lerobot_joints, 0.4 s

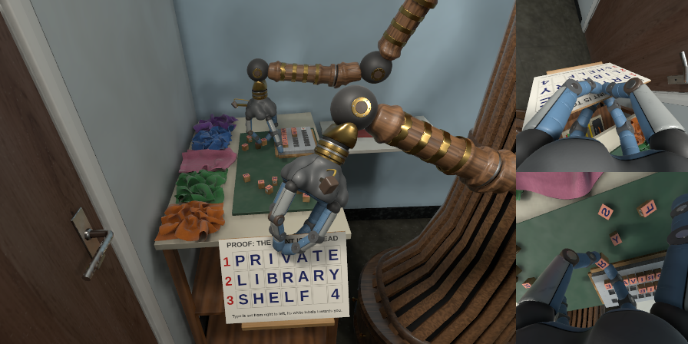R joints 35 21 -34 80 11 -97 147, 671 -349 859, 1 -1 -100, -85 -53 0, 19, tips 0 -18 179, 137 0 164, 0 20 179, -137 0 165. L joints -49 -11 49 125 -19 -88 -141, 588 402 1028, 48 43 -76, 58 49 65, 4, tips 0 12 175, 11 0 175, 0 -12 176, -11 -1 176. Torso joints 557. Base. Camera 575 835 1484, 9 -83 -55, -100 -6 -8
{"right_j1.pos": 34.7, "right_j2.pos": 20.9, "right_j3.pos": -34.0, "right_j4.pos": 80.3, "right_j5.pos": 11.0, "right_j6.pos": -96.9, "right_j7.pos": 147.2, "right_grip.pos": 10, "right_thumb_x.pos": 0.0, "right_thumb_y.pos": -18.2, "right_thumb_z.pos": 179.2, "right_index_x.pos": 137.3, "right_index_y.pos": 0.0, "right_index_z.pos": 164.4, "right_middle_x.pos": 0.2, "right_middle_y.pos": 20.2, "right_middle_z.pos": 179.4, "right_ring_x.pos": -136.9, "right_ring_y.pos": 0.0, "right_ring_z.pos": 164.8, "left_j1.pos": -49.0, "left_j2.pos": -11.2, "left_j3.pos": 48.9, "left_j4.pos": 125.3, "left_j5.pos": -18.9, "left_j6.pos": -87.7, "left_j7.pos": -140.9, "left_grip.pos": 2, "left_thumb_x.pos": 0.0, "left_thumb_y.pos": 11.8, "left_thumb_z.pos": 175.4, "left_index_x.pos": 11.0, "left_index_y.pos": 0.0, "left_index_z.pos": 175.4, "left_middle_x.pos": -0.3, "left_middle_y.pos": -11.7, "left_middle_z.pos": 175.7, "left_ring_x.pos": -10.9, "left_ring_y.pos": -0.7, "left_ring_z.pos": 175.6, "t1.pos": 556.7, "forward.pos": 0.0, "left.pos": 0.0, "turn_left.pos": 0.0}

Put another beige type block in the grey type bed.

{"right_j1.pos": 42.6, "right_j2.pos": 16.7, "right_j3.pos": -39.2, "right_j4.pos": 90.0, "right_j5.pos": 8.6, "right_j6.pos": -100.3, "right_j7.pos": 111.5, "right_grip.pos": 2, "right_thumb_x.pos": 0.0, "right_thumb_y.pos": -15.6, "right_thumb_z.pos": 177.8, "right_index_x.pos": 137.2, "right_index_y.pos": 0.0, "right_index_z.pos": 164.5, "right_middle_x.pos": 0.2, "right_middle_y.pos": 16.3, "right_middle_z.pos": 177.6, "right_ring_x.pos": -136.8, "right_ring_y.pos": 0.0, "right_ring_z.pos": 164.9, "left_j1.pos": -49.0, "left_j2.pos": -11.2, "left_j3.pos": 48.9, "left_j4.pos": 125.4, "left_j5.pos": -19.1, "left_j6.pos": -87.8, "left_j7.pos": -140.9, "left_grip.pos": 0, "left_thumb_x.pos": -5.0, "left_thumb_y.pos": -9.1, "left_thumb_z.pos": 160.4, "left_index_x.pos": -23.9, "left_index_y.pos": -18.9, "left_index_z.pos": 144.4, "left_middle_x.pos": 16.7, "left_middle_y.pos": 26.3, "left_middle_z.pos": 141.6, "left_ring_x.pos": 23.1, "left_ring_y.pos": 14.3, "left_ring_z.pos": 146.6, "t1.pos": 556.6, "forward.pos": 0.1, "left.pos": -0.2, "turn_left.pos": 0.0}
